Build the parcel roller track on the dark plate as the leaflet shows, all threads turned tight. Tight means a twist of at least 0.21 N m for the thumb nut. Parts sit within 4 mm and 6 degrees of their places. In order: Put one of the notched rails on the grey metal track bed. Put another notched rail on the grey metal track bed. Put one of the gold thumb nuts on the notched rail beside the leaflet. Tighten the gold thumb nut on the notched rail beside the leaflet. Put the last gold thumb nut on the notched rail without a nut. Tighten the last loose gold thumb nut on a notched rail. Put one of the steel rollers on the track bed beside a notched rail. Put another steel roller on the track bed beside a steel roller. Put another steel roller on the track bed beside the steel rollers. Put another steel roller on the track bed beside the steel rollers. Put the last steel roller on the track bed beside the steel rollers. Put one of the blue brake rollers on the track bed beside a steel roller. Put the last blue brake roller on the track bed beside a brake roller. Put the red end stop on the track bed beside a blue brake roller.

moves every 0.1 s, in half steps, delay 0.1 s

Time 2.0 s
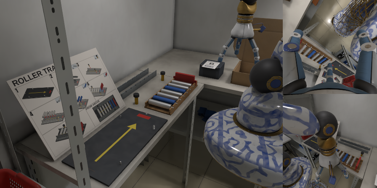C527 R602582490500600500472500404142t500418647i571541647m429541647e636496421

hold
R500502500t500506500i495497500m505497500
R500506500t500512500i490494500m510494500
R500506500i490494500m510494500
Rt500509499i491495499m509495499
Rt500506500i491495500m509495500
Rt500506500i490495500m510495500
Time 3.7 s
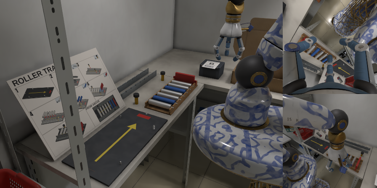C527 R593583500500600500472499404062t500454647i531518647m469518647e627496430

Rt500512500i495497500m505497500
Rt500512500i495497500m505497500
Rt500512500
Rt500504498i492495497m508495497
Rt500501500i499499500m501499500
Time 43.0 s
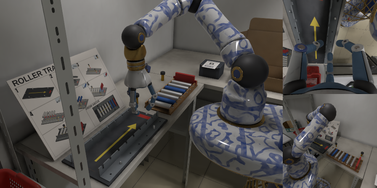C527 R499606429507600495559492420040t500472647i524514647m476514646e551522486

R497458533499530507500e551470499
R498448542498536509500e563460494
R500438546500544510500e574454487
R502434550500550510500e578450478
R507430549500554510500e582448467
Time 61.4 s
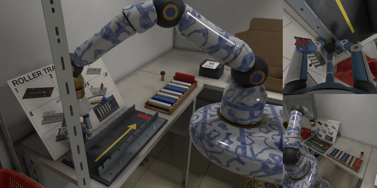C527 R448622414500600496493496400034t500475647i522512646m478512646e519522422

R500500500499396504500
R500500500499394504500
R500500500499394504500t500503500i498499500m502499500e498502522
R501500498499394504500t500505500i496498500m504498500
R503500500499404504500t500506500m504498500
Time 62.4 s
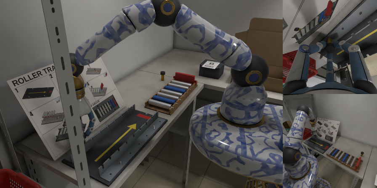C527 R448622414500600496597499474025t500479647i517510647m481510647e518523433

R500500500501546498500t500514494i487492492m516492492
R500500500501586496500t500511496i489494495m512493495
R501498498501602496500i488494495m512492494
R500498500501604496500t500511495i486494493m513491493
R500498500501606496500t500513494i484492492m514489492
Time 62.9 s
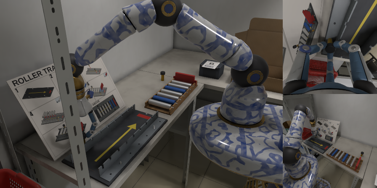C527 R448622414500600496562497422022t500482647i517509646m483511646e518523430

R501498498501606496500m515489491
R501498498501606496500i483492491e503498467
R500498500501606496500m515489492
R500498500501606496500
R500498500498606496500
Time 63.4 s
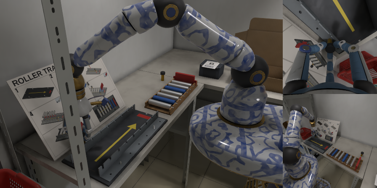C527 R448622414500600497468497405022t500482646i517509646m484510646e519522422

R498498499498606496500
R498498499501604496500
R498498499501606496500
R498498499501606496500e503506467
R500498500500606497500
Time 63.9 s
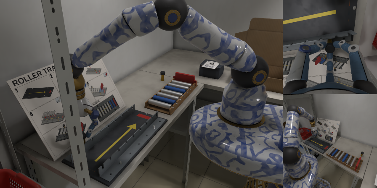C527 R448622414500600496403499477022t500481647i517509646m484510646e519522415

R498498499500606497500i483493491m513489492
R500498500498606496500
R500498500499606494500
R500498500501606496500
R500498500500606497500e503512470
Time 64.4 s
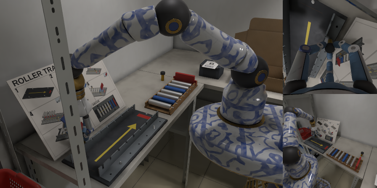C527 R448622414501600496428503569022t500481647i516509646m483509646e520524407

R500498500500606497500
R500498500501608496500
R500498500501606496500
R500498500500606497500
R501498498500606497500
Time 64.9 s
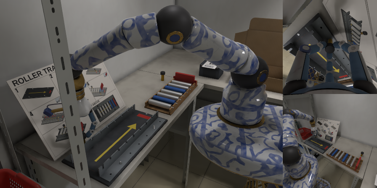C527 R448622414501600496520503598022t500481647i516509646m482509646e520528400

R501498498500606497500
R501498498501606496500
R501498498501598496500t500510496i488494494m511492495e500518474
R501498498500558497500t500504498i496498498m504497498
R501498498500508500500t500499500i501500500m499500500
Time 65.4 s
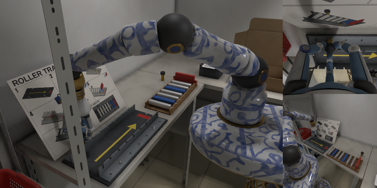C527 R448622414500600496591501542022t500481647i517510646m483509646e520532394

R501500498499454502500i501501500m499500500
R500500500499414504500t500498500i501501500m498500500
R500500500499398504500t500498500i501500500m498501500
R502498501500394503500t500496500i503501500m496503500
R500498500499394504500m497502500
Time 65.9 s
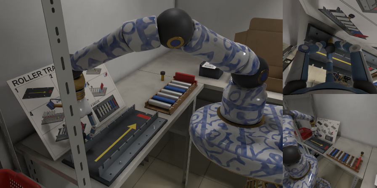C527 R448623414500600496550503587028t500479647i519512647m480510646e520530397

R502500501499396504500t500497500m499501500e500490520
R500500503499396504500t500498500m500501500
R500498500499396504500
R500498500500394503500
R500500500500394503500
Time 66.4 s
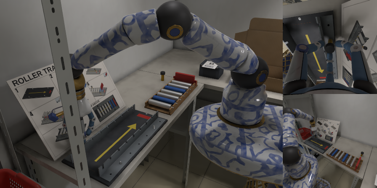C527 R448622414500600496455504589034t500475647i522513647m478512646e520526403

R500500500499394504500
R500500503499396504500
R500498503499394504500
R500500500499394504500e497494520
R500500500499396504500
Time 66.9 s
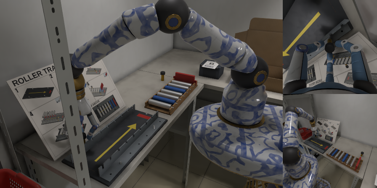C527 R448622414500600496400500510034t500475647i522513647m478512646e520523411

R500500500500394503500
R500500503500396503500
R500500500499396504500
R500498500499396504500
R500498500499394504500
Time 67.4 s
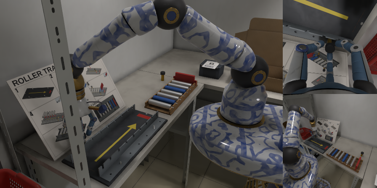C527 R448623414500600496438497422034t500475647i522513647m478512646e519522418

R500500500499394504500
R502500501499396504500
R503500500499394504500
R500500500499396504500e500502520
R500500500499394504500
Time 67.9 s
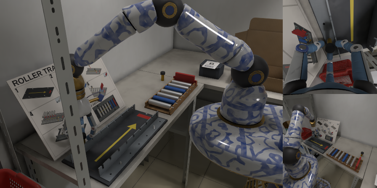C527 R448622414500600496532496405034t500475647i522513647m478512646e518522426

R500498500501396506500t500504500i498499500m502499500
R502498501501394506500t500506500i496498500m504498500
R500500500499402504500
R500500500499438502500t500506500i496497500m504498500
Rt500501500i496497500m504498500
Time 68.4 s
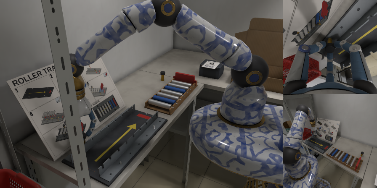C527 R448622414500600496595499469026t500480647i519511647m481511647e518523432

Ri496497500m500501500
R500500500500500500500t500505498i497498498m504498498
R500500500t500511495i491495495m510495495
R500500500500508500500t500513495i489494494m513492494
R501500498501546498500t500511495
R501500498500584497500
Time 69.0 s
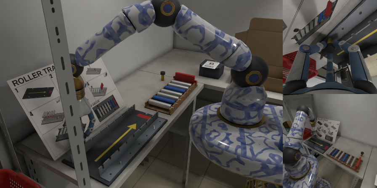C527 R448622414500600496596499471023t500482647i517509646m482511646e518524433

R501500498501602496500i488494494m512492494
R500500500501606496500t500512495i486493493m513491493
R500500500501606496500t500513494i484492492m514490492
R501498498499606494500t500514494i483492491m515489491
R500500500499606494500e503498467
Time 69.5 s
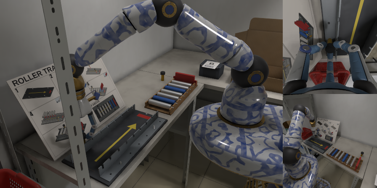C527 R448623414500600496536497407022t500482647i517509646m483511646e518522427

R498500499501606496500
R500498497501606496500
R498498499501604496500
R498500499501604496500m514488492
R498500499500606497500
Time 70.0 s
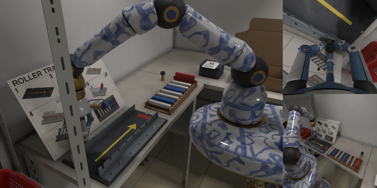C527 R448623414501600496441497420022t500482647i517509646m484511646e519522418

R498498499500606497500
R498498499500606497500
R498500499500606497500
R499500502499606494500e501510470
R499500502499606494500
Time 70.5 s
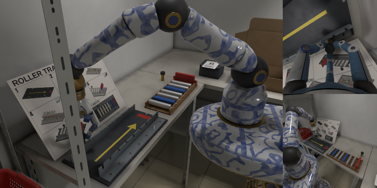C527 R448623414500600496400500507022t500482647i517509646m483510646e520523411

R500500500500604497500
R500500500500606497500
R500500500501606496500
R500498500501606496500
R500498500500604497500i483494491m514489492
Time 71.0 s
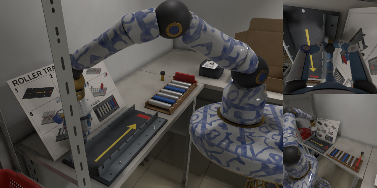C527 R448623414500600496452504588022t500482647i517509646m483510646e520526404

R500500500500606497500e504514472
R500500500501608496500
R501498498501604496500
R503500500500604497500
R503500500500606497500
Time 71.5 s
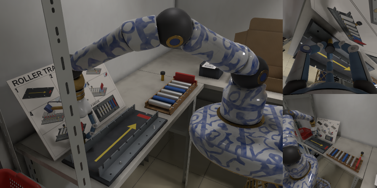C527 R448623414500600496548503588022t500482647i516510646m483510646e520530397

R501498498501598496500t500511495i488494494m511491494
R501498498500558497500t500504498i496498498m504497498
R501500498500508500500t500499500i500501500m499500500
R501500498499454502500t500499500i501501500m499500500e500496503
R501500498500412503500t500498500i501501500m498501500
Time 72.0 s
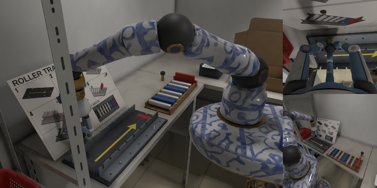C527 R448623414500600496591502542024t500481647i517510646m482510646e520532394

R502500501500394503500t500498500i502500500m498501500
R502498501499392504500t500493500i504501500m496503500
R500498500499394504500t500495499m497502500
R500498500499396504500m499501500
R500500500499394504500
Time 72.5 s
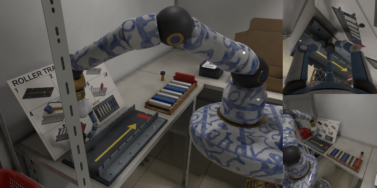C527 R448623414500600496521504598033t500475647i521512647m478512646e520528399

R500500500499394504500
R499500502500396503500e500494520
R499498502500394503500
R502500501499394504500m499500500
R502500501499394504500
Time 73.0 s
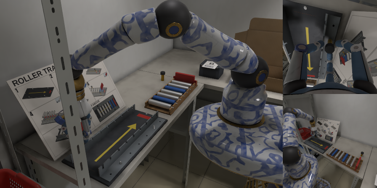C527 R448623414500600496429503570035t500474646i522513647m478512646e520525406

R500500500499394504500
R500498500499394504500
R502498501500394503500
R500500500500396503500
R500500500499394504500e498498522
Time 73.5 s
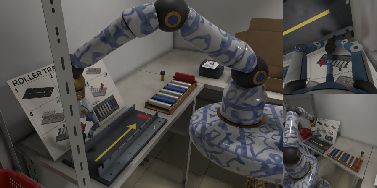C527 R448623414500600496402499478035t500474646i522513647m478512646e519523414

R500500500499394504500
R500500500499394504500
R499498502499394504500
R502498501499396504500
R502500501499394504500t500502500i497498500m502499500
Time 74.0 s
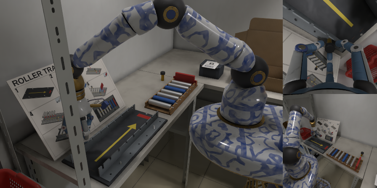C527 R448623414500600496466496406035t500474646i522513647m478512646e519522421

R500500500499394504500t500504500i495497500m504498500
R500500500499402504500
R500500500500438503500t500504500i495497500m504498500
Rt500504500i495497499m504498500
R500500500500498500500t500504500i499500499m504498500
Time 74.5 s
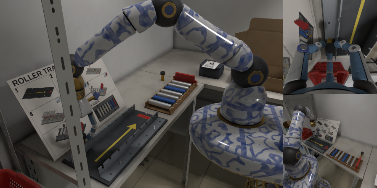C527 R448623414500600496550496413027t500478646i518510647m481510646e518523428

R500500500500500500500t500499500i498499499m501500500
R500500500500506500500t500504498i491495496m507497497
R502500501501542498500t500510495i484490492m514492492
R502500501500580497500t500516492i478487487m520489488e502496471
R500498500501596496500t500516492i477488486m521487486
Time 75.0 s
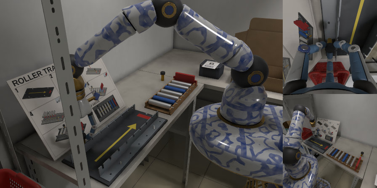C527 R448623414500600496539496408023t500481646i517509647m483510646e518523427

R500498500501598496500t500518491i474487484m523485485
R500498500501600496500t500520490i472486482m525484483
R500498500500600497500t500521489i471486480m526483482
R500498500500600497500i471486480
R500498500501600496500
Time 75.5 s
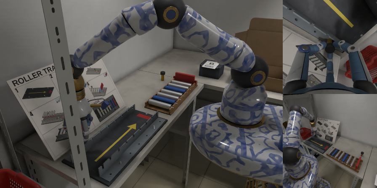C527 R448623414500600496450497414021t500482645i517508646m484510646e519522419

R500498500501598496500
R500498500501598496500
R500498500500598497500
R500498500500600497500
R500498500499600494500e501510470
